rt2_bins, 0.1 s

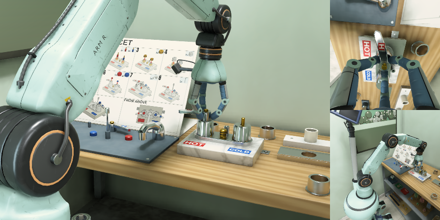R 549 -8 88, -1 3 -100, 96 -29 -2, 24, tips 0 -21 146, 16 10 146, -18 9 146. Base. Camera -411 -476 387, 82 51 -26, 53 -85 1

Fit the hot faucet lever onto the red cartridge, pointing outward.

0 128 128 128 128 128 128 196 128 125 128 132 129 128 125 129 128 128 128 128
